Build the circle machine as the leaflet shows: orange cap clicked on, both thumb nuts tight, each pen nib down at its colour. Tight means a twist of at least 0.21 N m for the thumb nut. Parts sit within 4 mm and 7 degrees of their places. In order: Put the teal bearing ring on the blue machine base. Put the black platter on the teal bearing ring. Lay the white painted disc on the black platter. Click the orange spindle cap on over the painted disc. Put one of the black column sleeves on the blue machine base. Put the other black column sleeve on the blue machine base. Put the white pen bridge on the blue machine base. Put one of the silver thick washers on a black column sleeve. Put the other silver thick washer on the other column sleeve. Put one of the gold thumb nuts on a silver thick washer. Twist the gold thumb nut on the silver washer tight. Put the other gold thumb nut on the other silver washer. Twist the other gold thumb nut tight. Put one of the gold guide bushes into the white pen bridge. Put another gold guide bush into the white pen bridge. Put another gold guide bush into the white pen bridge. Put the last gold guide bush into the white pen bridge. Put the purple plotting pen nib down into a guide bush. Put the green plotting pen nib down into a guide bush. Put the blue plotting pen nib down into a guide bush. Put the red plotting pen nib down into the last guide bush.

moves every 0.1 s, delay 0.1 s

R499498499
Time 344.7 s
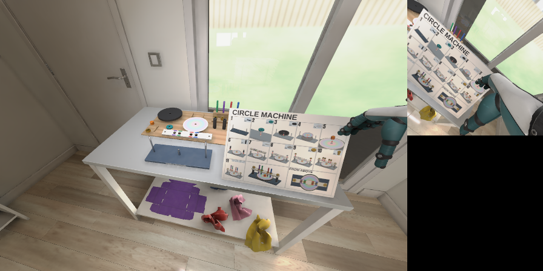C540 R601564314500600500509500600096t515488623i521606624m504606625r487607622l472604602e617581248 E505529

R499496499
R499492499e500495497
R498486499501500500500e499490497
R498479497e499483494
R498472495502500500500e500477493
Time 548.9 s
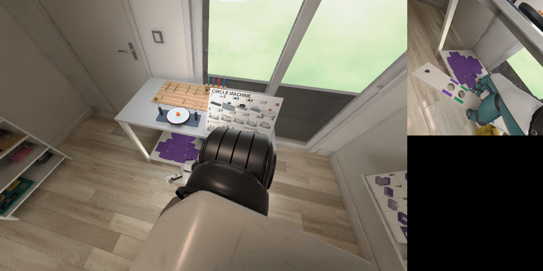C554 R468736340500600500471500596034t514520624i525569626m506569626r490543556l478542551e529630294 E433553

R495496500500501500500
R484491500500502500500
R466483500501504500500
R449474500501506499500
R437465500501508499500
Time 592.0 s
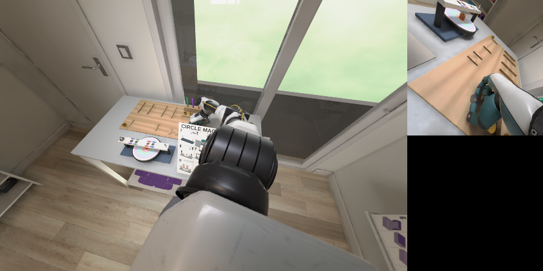C554 R486687404500600500400500508010t518529606i518564608m506544569r490540562l479539556e530599339 E433553

R499480499m500500497r500500497l501501498
R494464502501503500500i501494497m500500497r500500497l501501498
R484452505500505500500
R471450508500508500500m500500497r500501497l500500498
R460455513500510500500
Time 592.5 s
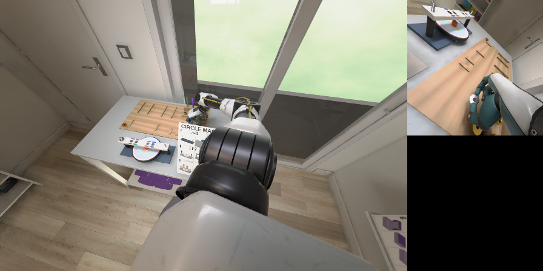C554 R481672407500600500401500514010t518529607i518563608m506544566r490540558l479540553e539589342 E433553

R451463515500511500500t499503498m500501498l500501498
R446469516500511500500
R443474514500512500500m500501499r499501499l500501499
R442477512500512500500
R441479508501512500500
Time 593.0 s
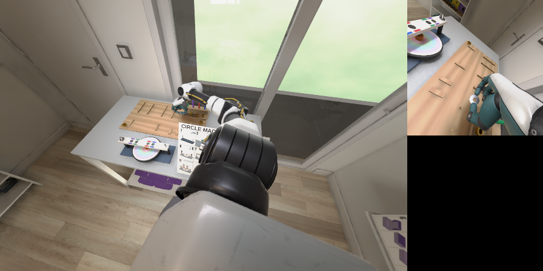C554 R456658414500600499405500533010t518529607i518563608m506545563r490541556l478542551e523596342 E433553

R439480505501513500500r500502499
R439482498501514500500
R439483491501514500500
R444485479501515500500
R451485466501516500500
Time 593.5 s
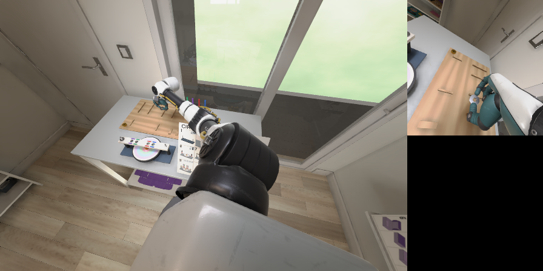C554 R428650413500600500415500553010t518529607i518563608m506545563r490543556l478542551e496602336 E433553

R466488453500516499500
R484491444500515500500
R501495439500514500500
R513499438500513500500
R522502440500512500500
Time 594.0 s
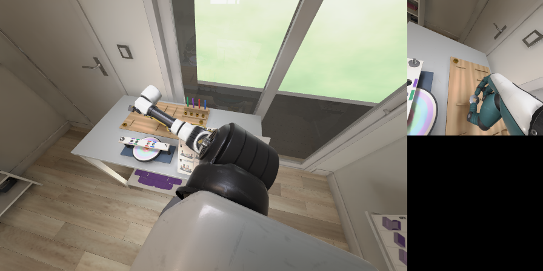C554 R422647385500600500432499574010t518529607i518563608m506545563r490543556l478542551e500616323 E433553

R529505442499510500500
R534507445499509499500
R537509448499509499500
R539511451499510499500
R541513453499510499500
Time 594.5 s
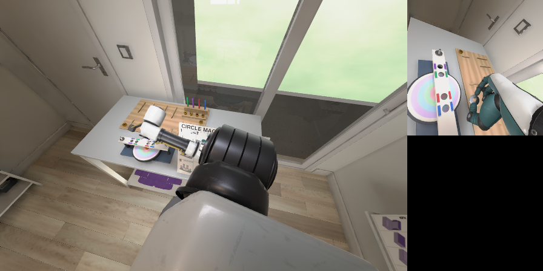C554 R436650363499600500444499583010t518529607i518563608m506545563r490543556l478542551e519626308 E433553

R536513461499509499500
R526513473499508499500
R515512485500505499500
R506509493
R501505498
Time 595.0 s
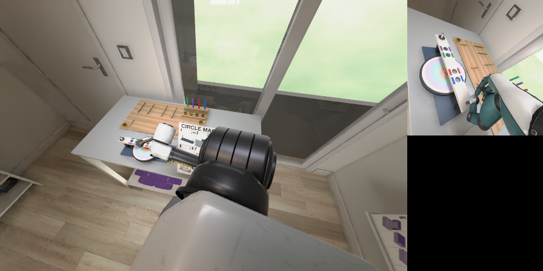C554 R447656351500600500454499589010t518529607i518563608m506545563r490543556l478542551e529629297 E433553

R499502499499500499500
R499501499
R499501499
R499500499500500500500
hold
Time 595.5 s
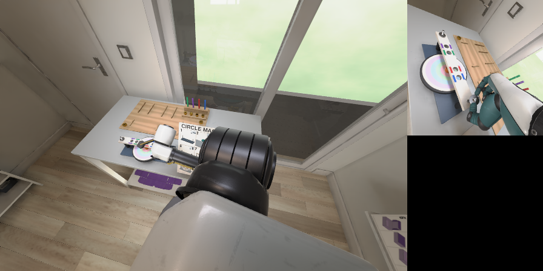C554 R448657351500600500454500589010t518529607i518563608m506545563r490543556l478542551e529630296 E433553

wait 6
R498500500
hold
hold
hold
R499498499500504501500
R499498499500509502500
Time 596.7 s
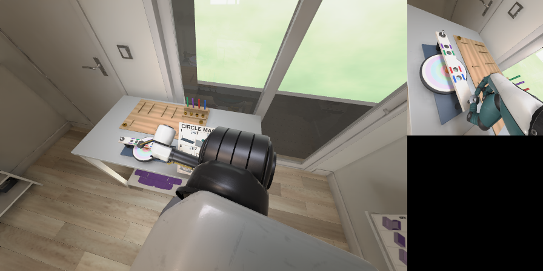C554 R447657352500600500454500589010t518529607i518563608m506545563r490543556l478542551e528630296 E433553

R500498499500514503500
R500499499500517504500
R500499499499519504500
R499499500499519504500
R499498500499519504500
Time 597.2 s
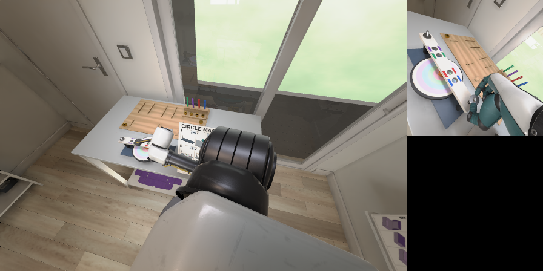C554 R447657352494600499478499598010t518529607i518563608m506545563r490543556l478542551e523632291 E433553

R500499499500519504500
R500498499500519504500
R500498499500517504500
R499498500499513503500
R500499499499508502500
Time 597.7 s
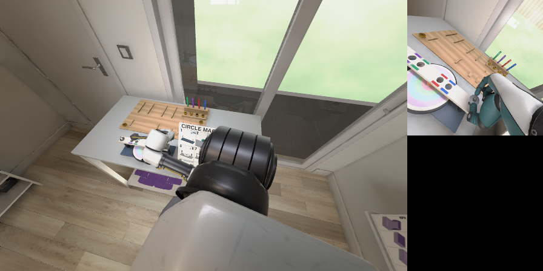C554 R447657352487599502508500600010t518529607i518563608m506545563r490543556l478542551e518633288 E433553

R499499499500504501500
R500500499
hold
hold
hold
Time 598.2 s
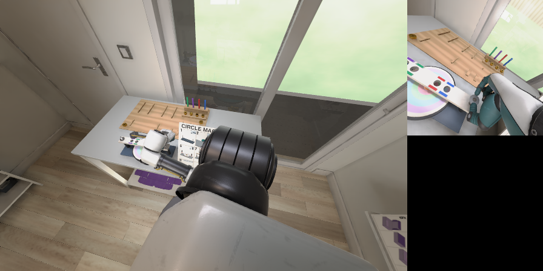C554 R447657352486599502514500599010t518529607i518563608m506545563r490543556l478542551e517633287 E433553

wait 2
R500500499500500499500
R500502499
R500503499
R500503499
R500504499
R500504499
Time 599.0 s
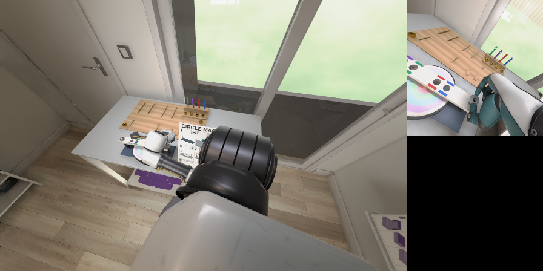C554 R447659352487599502514500599010t518529607i518563608m506545563r490543556l478542551e517633287 E433553

R499506499
R499508499
R499509499
R500508499
hold
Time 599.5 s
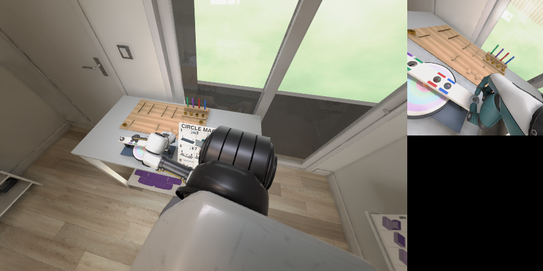C554 R447663352487599502514500599010t517529607i518563608m506545563r490543556l478542551e518633286 E433553

hold
R499499499
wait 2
Rt499502499i500497499
Rt501500500i500499500
Rt500498500i500502500
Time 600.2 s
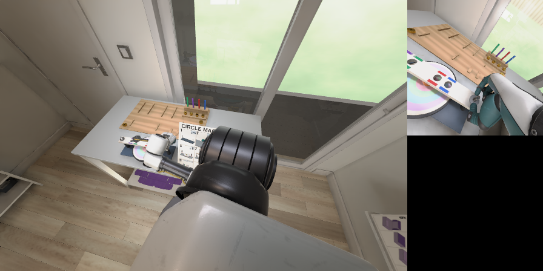C554 R447664352487599502514500599010t517529607i518563608m506545563r490543556l478542551e518633286 E433553

Rt500495500i500505500
Rt499490501i499511500m500499503r500499502l500499501
Rm500499506r500496503l500499504
Rt499495499i499506499m500498507r500499505l500499503
Rm500500506r500499504l501499505
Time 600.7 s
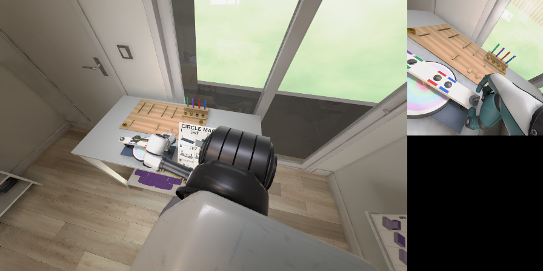C554 R447664352487599502514500599025t517519607i517574608m506543570r490541560l478540554e518633286 E433553

Rm500500505r500501505l500500503
Rt500501500r500499505l500500503
R499494500m500500502l500500502
R498484500499499500500r500500502
R494477505500498500500r500500501
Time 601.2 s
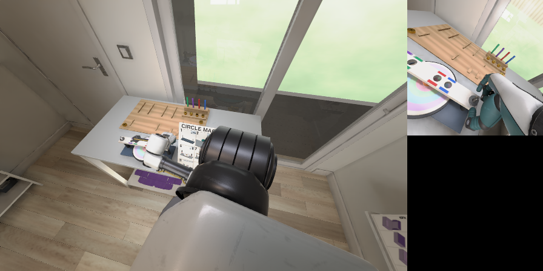C554 R447661352486599501513501599024t516519607i517575607m506544574r490540565l478540558e518633287 E433553

R487477511500496500500l501500501
R485484513500496499500
Rl501499501
hold
hold
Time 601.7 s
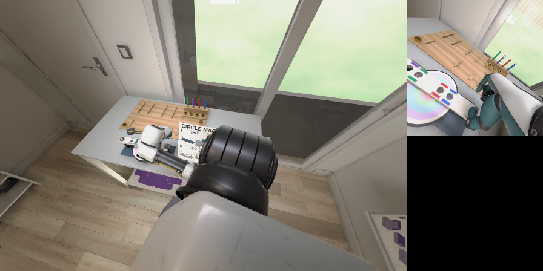C554 R443656356487599500509501600024t516520607i517575607m506544574r490540566l479539560e513632292 E433553

R500498499
hold
Rt500498504i499503506m500500505
Rt502490513i501513515m499502521
Rt501480516i503524516m499522542
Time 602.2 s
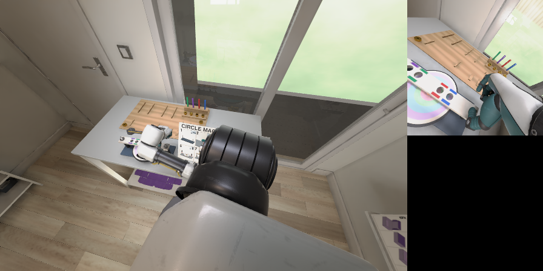C554 R443656356487599500509501600030t517517612i516580615m506543581r490540566l479539560e513632292 E433553

Rt497473511i506524509m500555544
Rt500479504i506516502m501553528
Rt499488500m501536509
Rt499495500i502502500m501517500
hold
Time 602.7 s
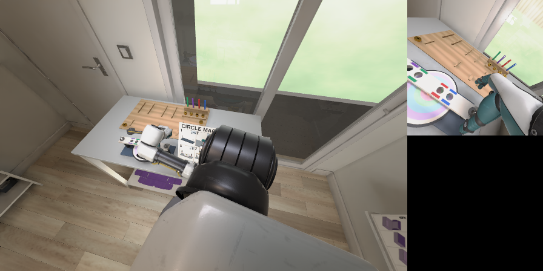C554 R443656356487599501509501600096t516488623i523606624m506601626r490540566l479539560e513632292 E433553

Rt499499500m500505499
hold
hold
hold
R489494510500497500500t500517501i500488501m500488500
R477488522500495500500
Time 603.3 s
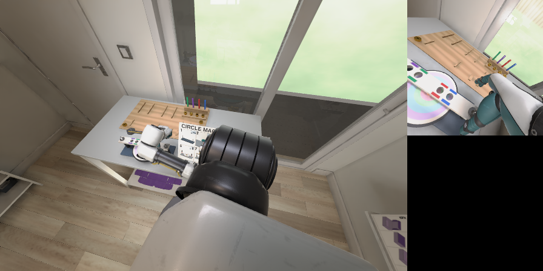C554 R441655359487599500507501600087t515496624i523598626m506600625r490540566l479539560e512632293 E433553

R467483536500493500500t500514501i500488500m500488500
R464483543500491499500t500512500i500489500m500488500
R464483548501489499500t500513500i500488500m500488500
R466484550501488499500t500506500i500488500m500488500
R470487553501486499500t500504500i500496500m500495500
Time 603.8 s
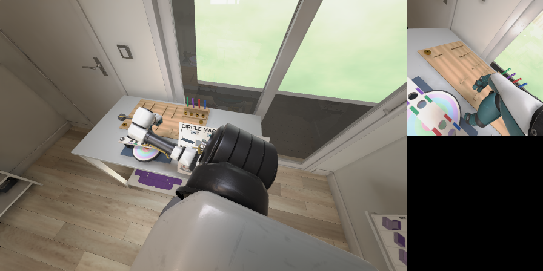C554 R424648380489599498490501600052t515513624i523580625m506581625r490540566l479539560e497624310 E433553

R476489555501484499500t500503500i500496500m500495500
R484493557501482499500t500502500i500499500m500499500
R492496556501480499500t500506499i500496499m500496499r500500498l500500498
R503501553502479499500t500501500i500499500m500499500r500501500l500501500
R514504547502479499500t500505500i500497500m500496500r500500499l500500499
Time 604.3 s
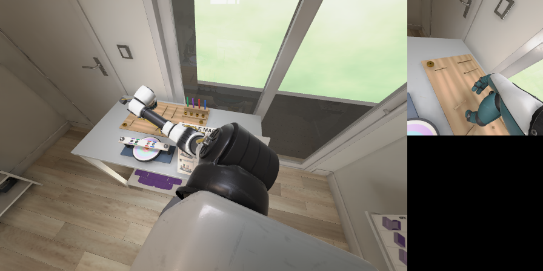C554 R419647404493600495463502593044t515518624i523577625m506577625r490540565l479539558e488610326 E433553

R526508541502479499500t500498500i500500501m500500501r500500501l500500501
R535510535502479499500t500498500
R545514528502479499500i500501500m500501500
R552517521502479499500
R557518514502481499500
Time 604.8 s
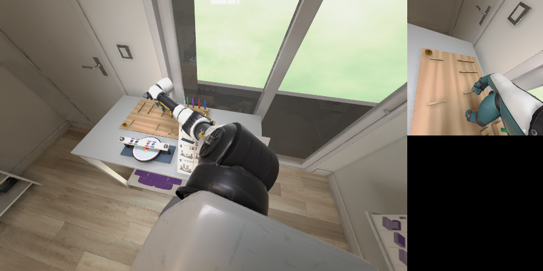C554 R436653420497600496433501574045t515516624i523577626m506577625r490540566l479539559e498601337 E433553

R558518508502483499500
R560517503502485499500
R559517498502487499500
R560516494501488499500
R559516491501489500500
